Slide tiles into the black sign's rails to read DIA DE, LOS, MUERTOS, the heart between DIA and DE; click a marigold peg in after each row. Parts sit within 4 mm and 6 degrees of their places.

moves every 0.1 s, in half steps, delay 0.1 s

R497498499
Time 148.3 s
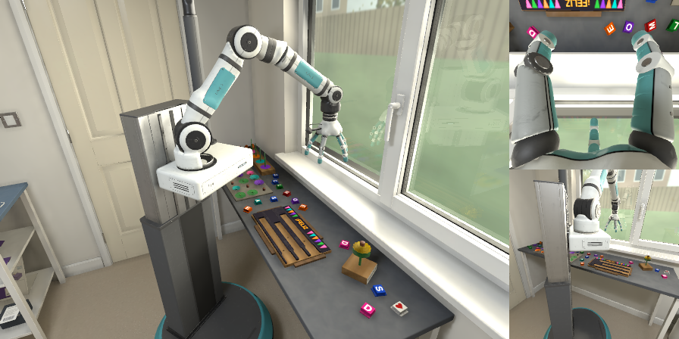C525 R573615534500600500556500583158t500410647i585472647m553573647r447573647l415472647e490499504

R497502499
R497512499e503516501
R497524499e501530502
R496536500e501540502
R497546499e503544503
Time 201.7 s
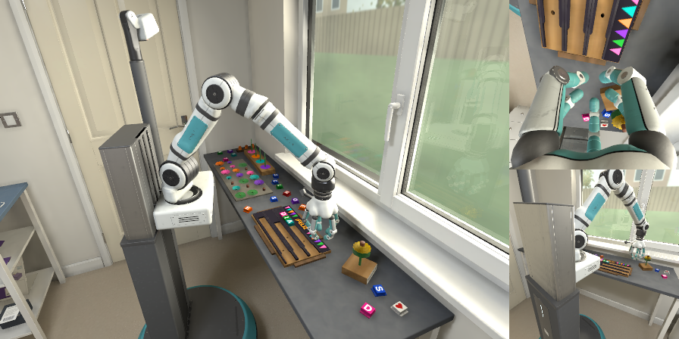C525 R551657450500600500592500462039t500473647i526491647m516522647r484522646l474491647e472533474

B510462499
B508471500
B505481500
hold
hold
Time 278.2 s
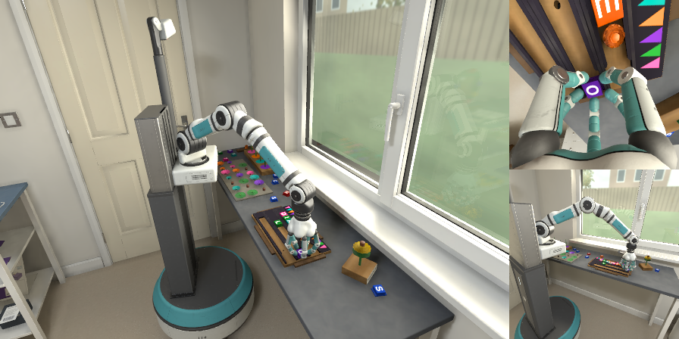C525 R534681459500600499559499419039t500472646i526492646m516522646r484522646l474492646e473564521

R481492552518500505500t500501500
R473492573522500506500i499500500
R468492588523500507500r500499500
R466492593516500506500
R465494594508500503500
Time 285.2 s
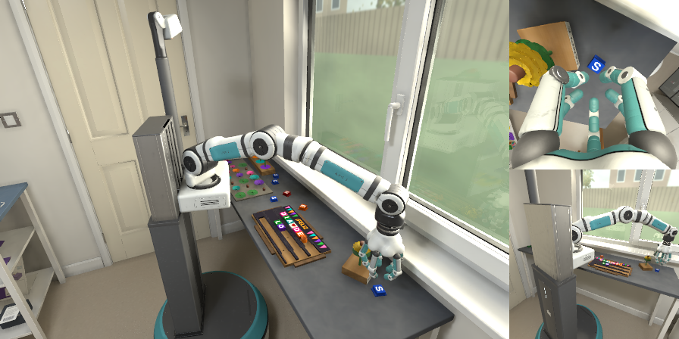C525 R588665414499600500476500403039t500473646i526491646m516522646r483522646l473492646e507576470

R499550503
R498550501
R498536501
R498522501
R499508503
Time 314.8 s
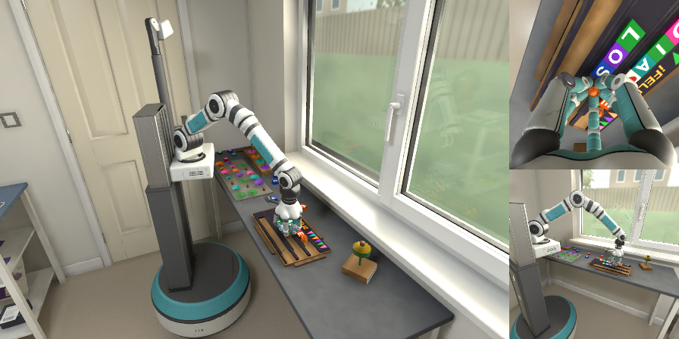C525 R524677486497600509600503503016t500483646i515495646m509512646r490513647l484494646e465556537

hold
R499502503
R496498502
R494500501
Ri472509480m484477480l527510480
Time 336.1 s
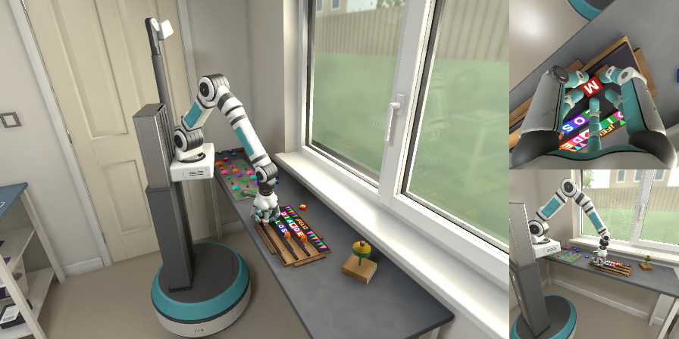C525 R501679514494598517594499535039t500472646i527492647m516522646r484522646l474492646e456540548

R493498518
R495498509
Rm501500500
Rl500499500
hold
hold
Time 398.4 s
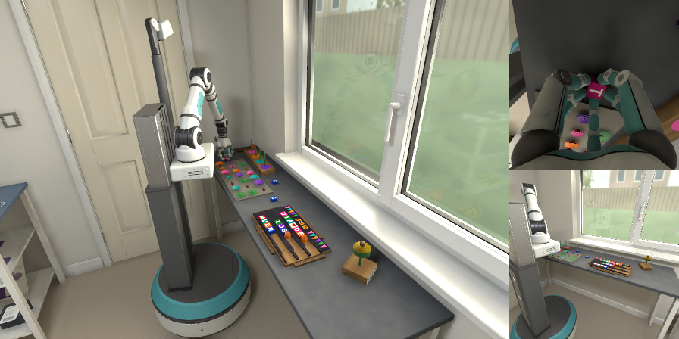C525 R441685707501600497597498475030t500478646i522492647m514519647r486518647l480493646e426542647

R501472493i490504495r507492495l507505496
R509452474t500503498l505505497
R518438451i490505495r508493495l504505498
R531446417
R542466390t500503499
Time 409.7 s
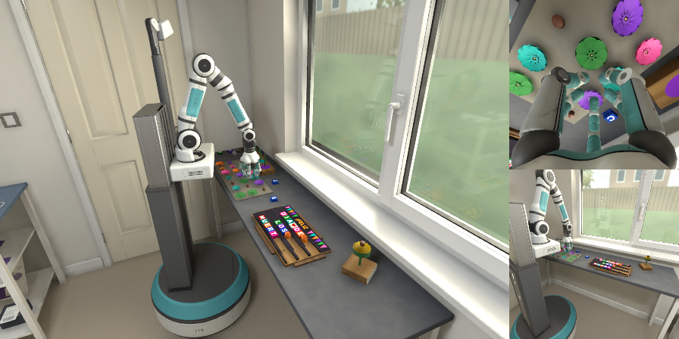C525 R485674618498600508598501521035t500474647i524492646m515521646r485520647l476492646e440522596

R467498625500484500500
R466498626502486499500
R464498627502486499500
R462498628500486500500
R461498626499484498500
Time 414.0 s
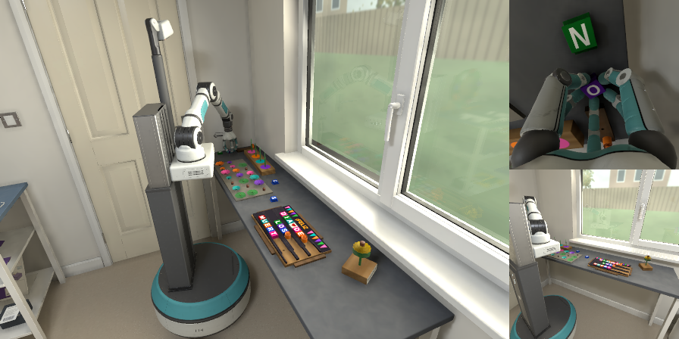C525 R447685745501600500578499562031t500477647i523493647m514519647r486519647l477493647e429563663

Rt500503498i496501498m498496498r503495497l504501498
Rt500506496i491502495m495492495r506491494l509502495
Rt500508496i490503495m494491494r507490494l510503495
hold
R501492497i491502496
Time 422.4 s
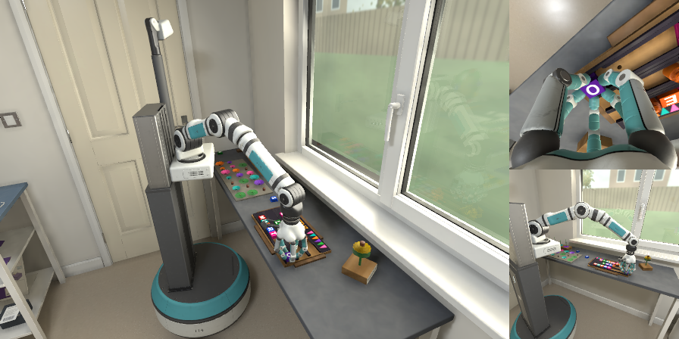C525 R523681454498600498594503535026t500477646i522493646m512517645r488516646l478493646e465572525

Rt500499500i501500500m500501500r500501500l499500500
R497498503m501500500r499501500
Rt500499500i501499500m501501500l499499500
R497498503t500499500i501499500r498501500
R495496513507500501500t500497500i503499500m502502500r498502500l498499500
R489492529519500505500i502499500m503503500r498502500
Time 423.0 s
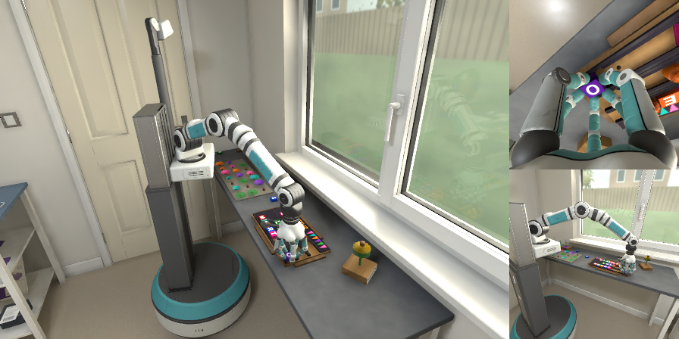C525 R522681455498600498594502535030t500475647i524493646m512518646r488518646l476493647e465571525

R480490548525500507500m502502500r498503500l498499500
R473490568524500505500m502502501
R470490581517500504500r498502501
R468494582r499502501
R473496568503500501500m501501500
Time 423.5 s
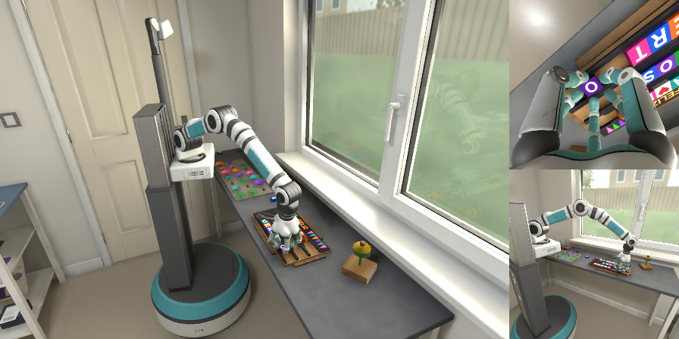C525 R517679470494598517594500535037t500472647i526492646m515521646r485521646l474492647e464566527

R481498547
R488498527
R493498514
hold
R497498503
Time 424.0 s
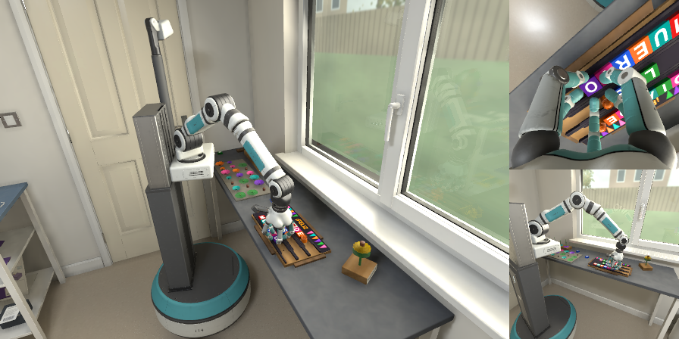C525 R513679482493598518594500535039t500472647i526492646m516522646r484522647l474492647e462558532

hold
hold
R499486503
R498474505
R499464522499502498500
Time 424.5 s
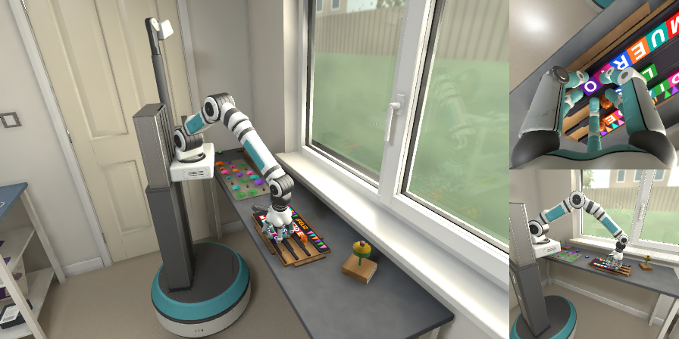C525 R513678482493598518594500535039t500472647i526492646m516522646r484522647l473491647e462557532

R499464548497504499500
R501474582493504499500
R501490608490504498500
R501496624490506498500
R501498628492508497500
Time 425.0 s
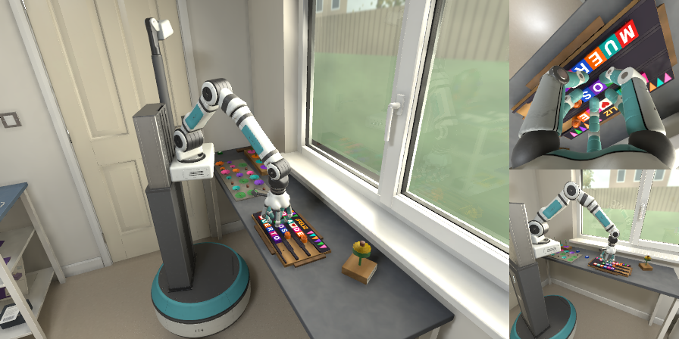C525 R513672502495599512595501531039t500472647i526492646m516522646r484522647l473491647e459545544

R501498628492508497500
R500498626492508497500
R500498626492506497500
R500498626492506497500
R502500626492506497500
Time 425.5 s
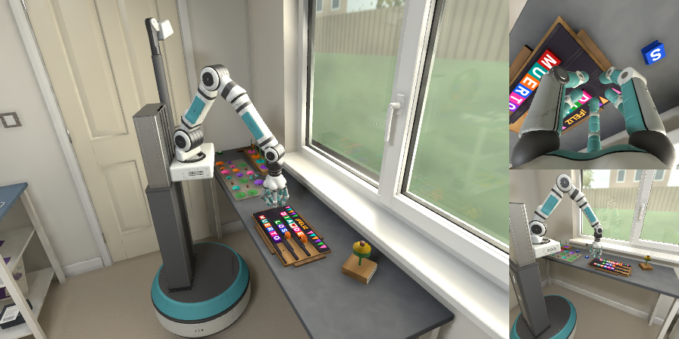C525 R514672537499600504597500524039t500472647i526492646m516522646r484522647l473491647e456533563

R503506623495506498500
R501520607
R501532582
R501530548
R498518520
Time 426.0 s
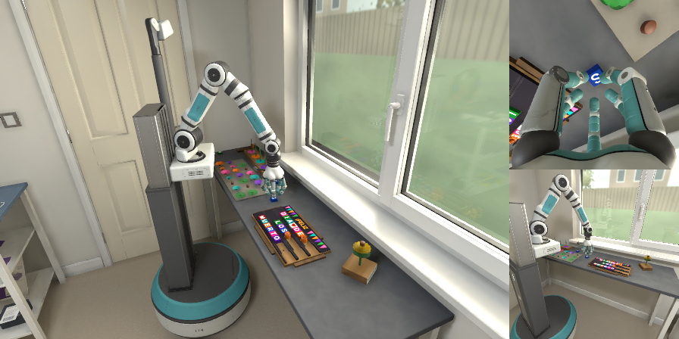C525 R516677565500600499598501521039t500472647i526492646m516522646r484522647l473491647e458531577

R497508503
hold
R499498498
hold
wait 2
R498498496
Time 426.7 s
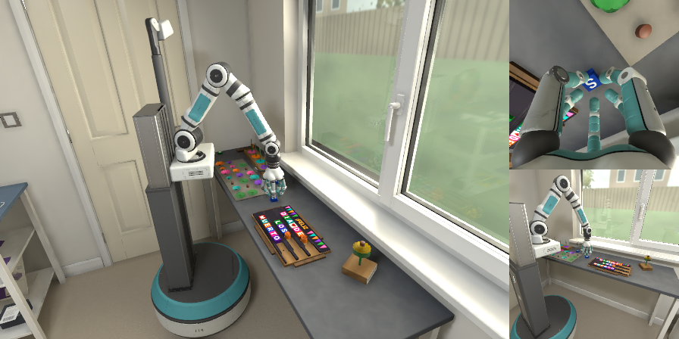C525 R515679567500600500598500521039t500472647i526492646m516522646r484522647l473491647e460532578

R498500496
hold
hold
hold
R498502496
R498508496
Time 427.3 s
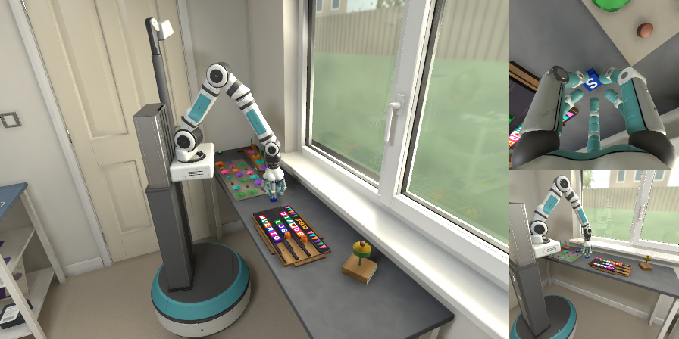C525 R516679566500600500598500521039t500472647i526492646m516522646r484522647l473491647e460532578

R500518496
R500524496
R498520496
R497512499
hold
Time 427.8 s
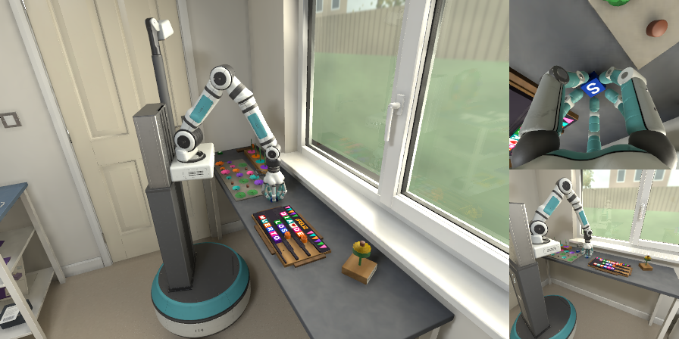C525 R516684565500600500598500521039t500472647i526492646m516522646r484522647l473491647e464534576

hold
hold
R499500498499498498500t500504500i497501500m498498500r502497500l504501500
Rt500505500i496501500m497497500r503496500l505502500
Rt500505500i496501500m497497500r503496500l505502500
Rt500505500i495501500m497496500r503496500l506502500
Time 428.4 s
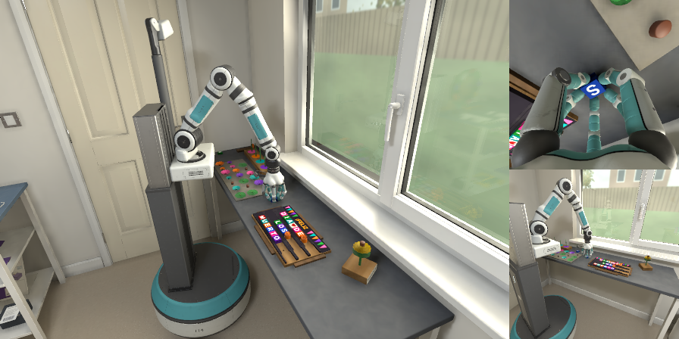C525 R516685565500600500598500522032t500476647i523493647m514520646r486520647l477493647e464535576

Rt500501500i500499500m498496500r500499500l501500499
Rt500503498i495501498m498497498r503495497l505501497
R497490499t500507496i491503495m495493495r506491494l510503494
R498476496t500508496i489504495m494492495l511503495
R499454478m496494497
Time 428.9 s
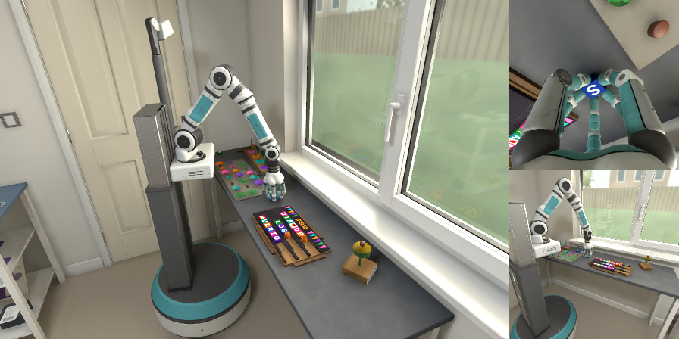C525 R516683565500600500598500522027t500478646i522493646m511518645r489518646l478493646e463534576

R500442454502498499500i490503495m498494498r503493497
R503448422501498497500m499494497r502493497
R506462395500496496500i490502495
R508480379500496496500
R507494375501496497500m500493497r501492497
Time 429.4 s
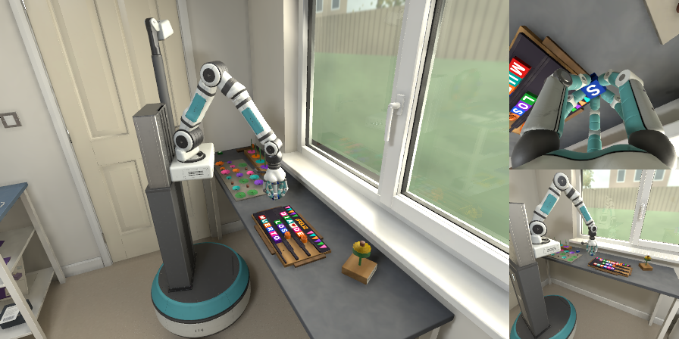C525 R517671546503600501597497524026t500478646i522494646m511518645r489517645l478493646e455530571

R507498375500494496500
R507498375500494496500
R507500375500496496500m501494498l511502495
R507500375500496496500m501495499r500493498l510502496
R506498378500496496500m501494498l511502495
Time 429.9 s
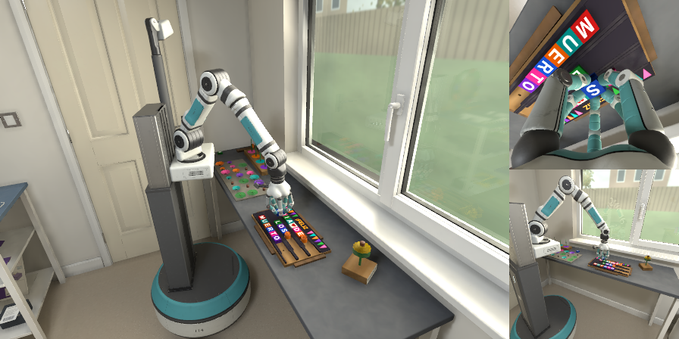C525 R519671511506600503595493529026t500478646i522493646m511517645r489517645l478493646e457536555

R506498378500496496500t500506498i492501497m503496500r498495499l508501497
R505498376499496494500t500507497i491502496m502495499r499494498l509502496
R507498375499496494500
R506500378498496496500t500508496i490502495m500494498r500493498l510502495
R505504382499496498500i489502495m499493497r500492497l511502495
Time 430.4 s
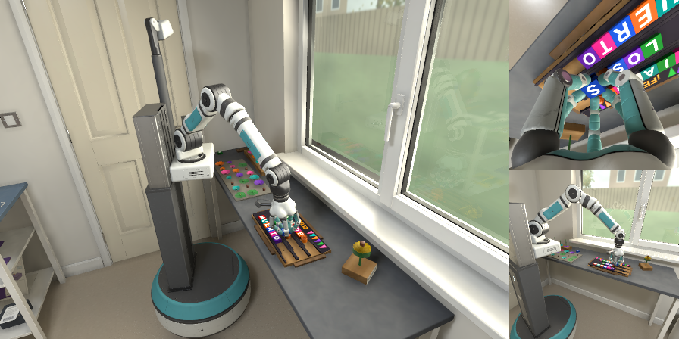C525 R521671476511599505594488533027t500478647i522493646m512517646r489517646l478493647e458549538

R505516397499498498500
R504526420
R502524454m500494498
R501516482
hold
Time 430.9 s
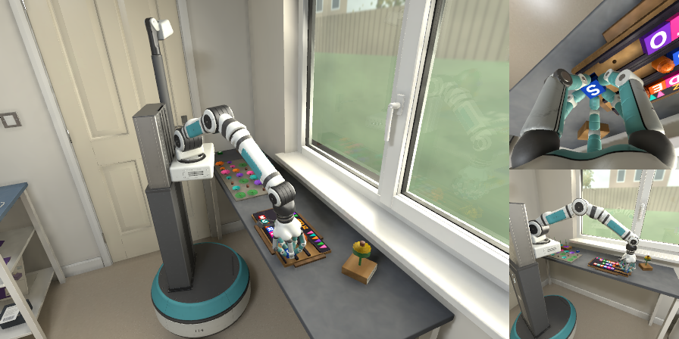C525 R522677454511599505593488534027t500478647i522493646m512517645r489517646l478493647e461567524

hold
hold
R498498501r499493498
hold
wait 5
R497496503
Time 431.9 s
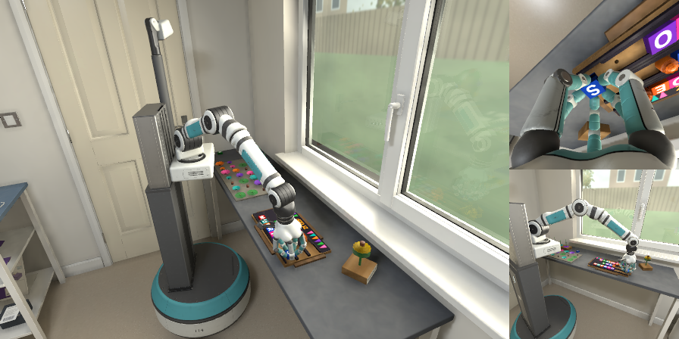C525 R523678454511599504593488534027t500478647i522493646m512517645r488517646l478493647e461568524

R498496505
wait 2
R498498501
Ri488502494m501494498
R499504503496500502500
R499508503493500505500
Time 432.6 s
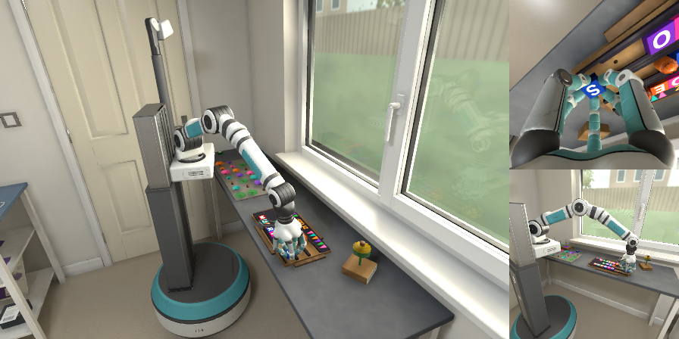C525 R523677455511599504593488534027t500478647i522493646m512517645r488517646l478493647e461568524

R499510503495500504500i489501495l511501495
R496508502
R494504501499500503500
R494500501496500506500
R499500503496500511500
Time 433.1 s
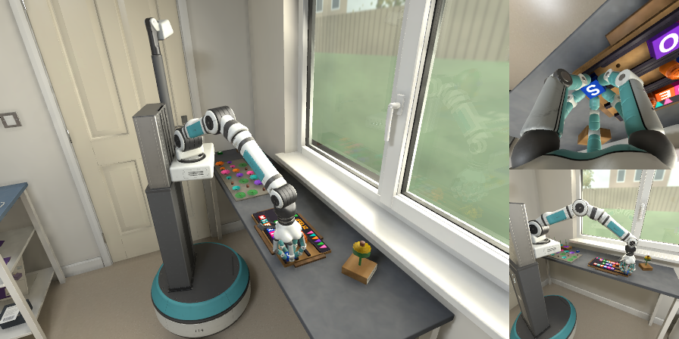C525 R522680454508600501594492534027t500478647i522493646m512517645r488517646l478493647e462569524

R501500502495500513500
R501502502495500513500
R501502502498500510500
R501500502498500505500
hold
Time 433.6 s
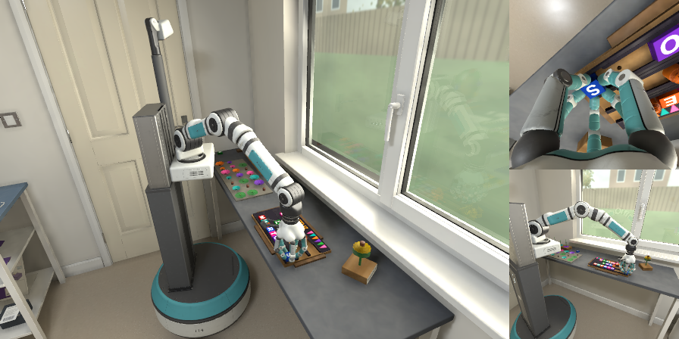C525 R522681455498600498594503535027t500478647i522493646m512517645r489517646l479493647e465572525

hold
R497498503t500507497i491501496m501496499r499496499l508501496
Rt500502499i497500499m500499500r500499500l503500499
R497498503t500499500i501500500m500501500r500501500l499500500
R497498503m501501500
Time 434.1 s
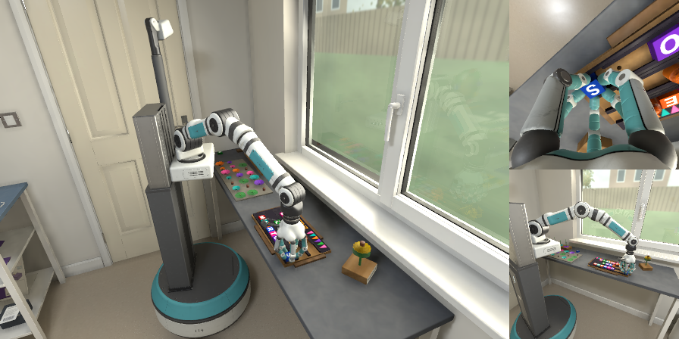C525 R522681455497600497594504534027t500477647i522493646m512517645r489517646l478492647e465571526

R497498503502500499500i501500500r499501500
R495496509507500501500t500499500m502501500l499500500
R489492524521500504500t500497500i503499500m503502500r497503500l497499500
R482488543532502503500m502502500
R475490559526500504500r498503500
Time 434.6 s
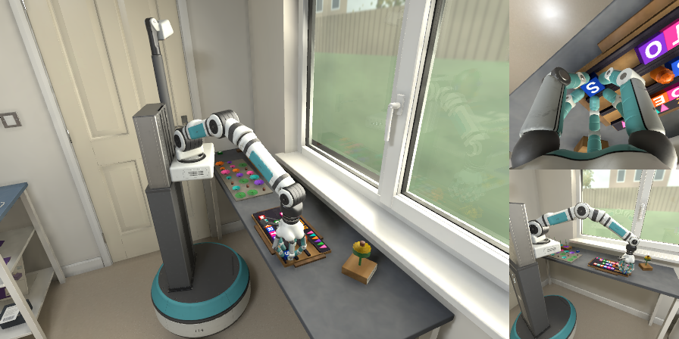C525 R521680459495600508594502535033t500474647i525492647m514519645r487519646l475492647e465573525

R472494571514500503500i501500500m501502501r498502501
R477494562
R483496542
R490498522r499501500
R494498511
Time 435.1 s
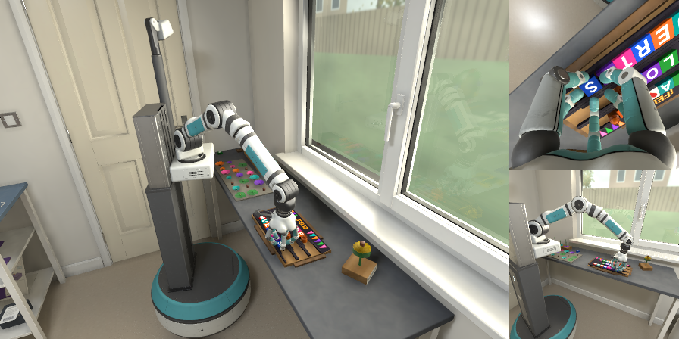C525 R515679474494598517594500534037t500473647i526492647m516521646r485521646l474491647e463564528

hold
hold
hold
R499486503t500503499i497501500m499499500r501498500
R497472508t500506498i494502498m496495498r503495498l508502497
R496450530t500507497i492502496m495493497r505493497l510503496
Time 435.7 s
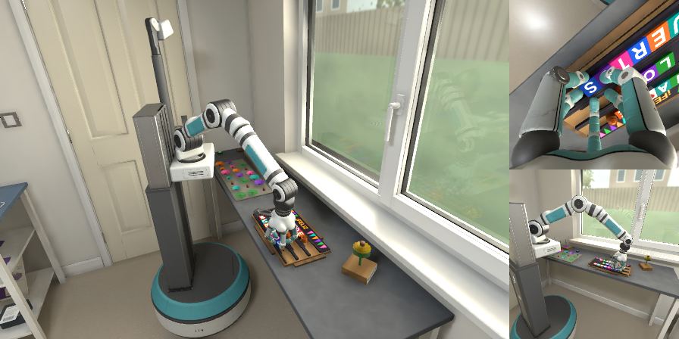C525 R515678474494598518594500534038t500473647i526492647m516521646r484522646l473491647e463562529

R492432558499500498500t500506497i492502496m495493496r505493496l510503495
R490424596t500498502i502499502m502502502r499502502l498499502
R485426626499500498500t500499501i500500501m500500501r500500501l499500501
R483428642499500498500t500504498i494502497m496495497r504495497l506502497
R483432647501500497500t500498500i503499501m502503501r498502501l497499501
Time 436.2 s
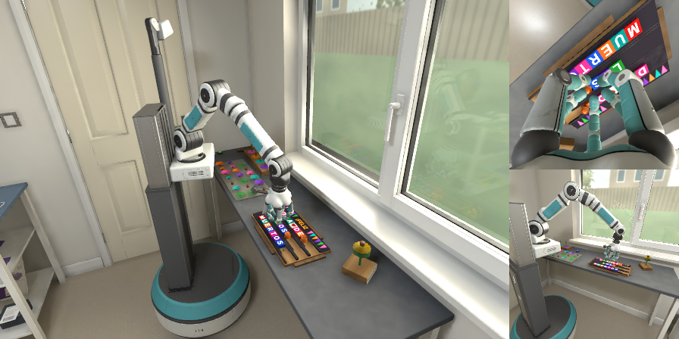C525 R513661494495599516594499534027t500478646i520493645m512517645r487518645l480493645e456543544

R483452647501500497500
R483474647499500498500t500495502
R483490647499500498500l497499502
R483498647501500497500t500499501
R485500646501500497500
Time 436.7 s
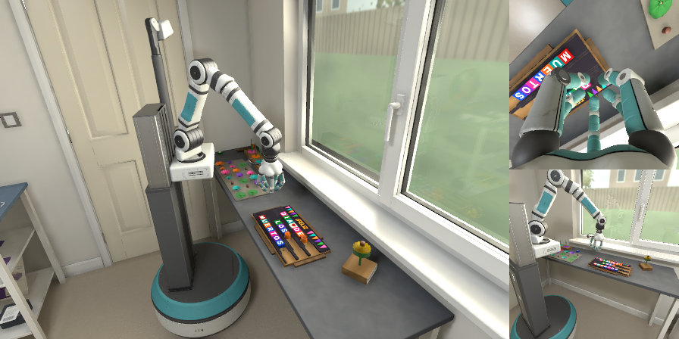C525 R509651535498599514594497534032t500476646i523493646m514519646r486519646l477492646e443525568

R485498646501500497500
R485498646501502497500
R485500646501502497500
R485500646501500497500
R485498646501500497500
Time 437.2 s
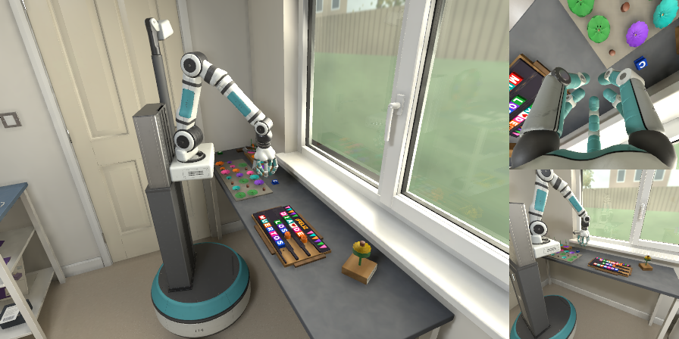C525 R505651575500599513594495534033t500475647i523492646m514520646r486519646l477492647e432520583

R485498646501500497500
R485498646501500497500
R485500646501500497500
R485500646501500497500
R487498645501500497500
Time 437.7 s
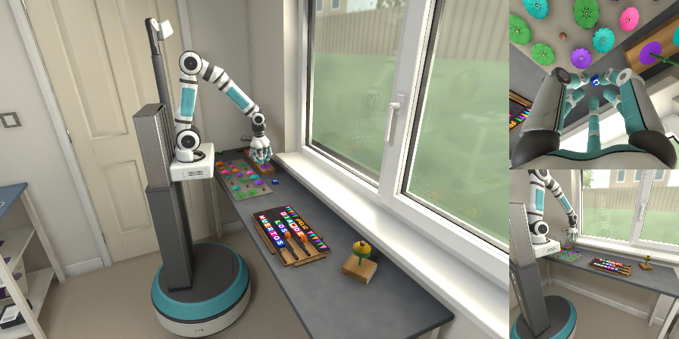C525 R501651615503599511594494534033t500475647i523492646m514520646r486519646l477492647e428519591

R488498647501500497500
R486498648501500497500
R486500648501500497500
R485500646
R485498646501500497500
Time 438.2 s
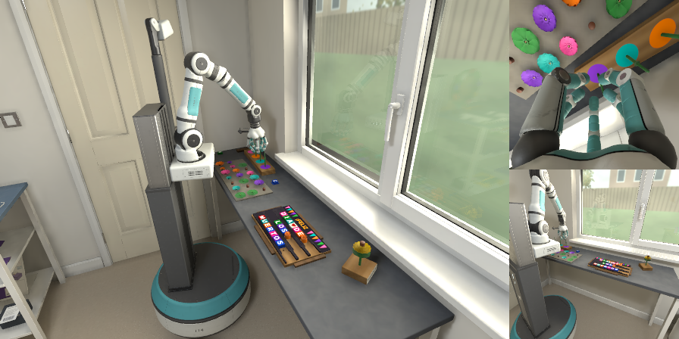C525 R498651655505599510594492534033t500475647i523492646m514520646r486519646l477492647e433521603

R486498648
R486498648501500497500
R486500648501500497500
R486500648501500497500
R485498646501500497500
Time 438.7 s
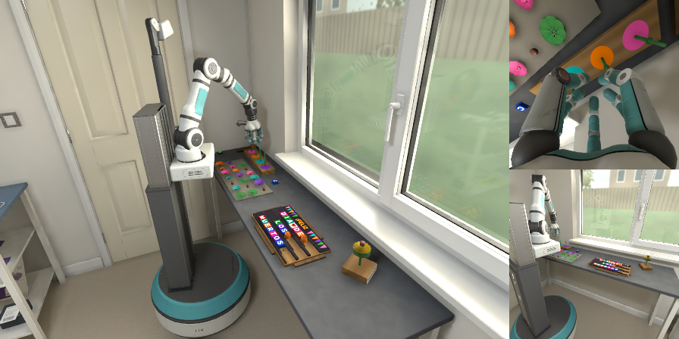C525 R494651696508599508594490534033t500475647i523492646m514520646r486519646l477492647e439529624

R485498646501500497500
R485498646501500497500
R483502642501500497500
R485510631501500497500
R487520615
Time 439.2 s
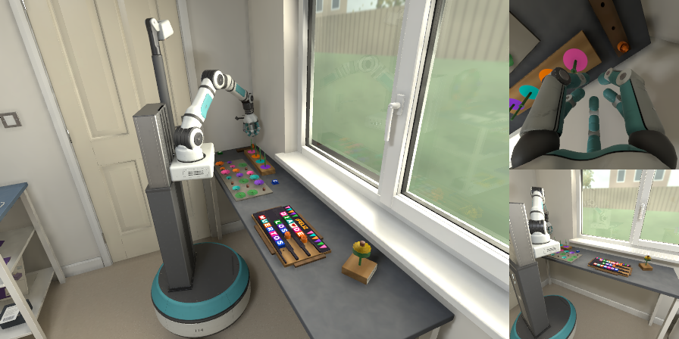C525 R490651736510599507593488534033t500475647i523492646m514520646r486519646l477492647e442548647

R490536578
R496548541
R497550514
R499550503
R499552498
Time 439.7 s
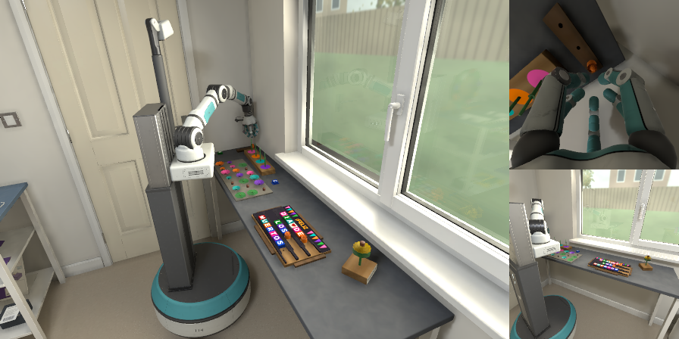C525 R488662755510599507593488534033t500475647i523492646m514520646r486519646l477492647e444567661

R498550496
R498536496
R499520498
R499506498
hold
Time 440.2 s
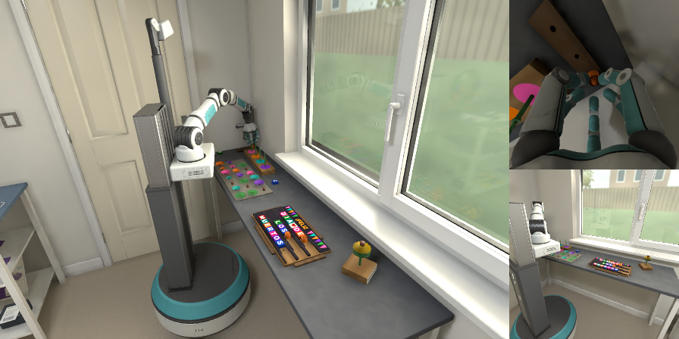C525 R488673755510599508593488534033t500475647i523492646m514520646r486519646l477492647e445572663

hold
hold
hold
R499496494
hold
hold
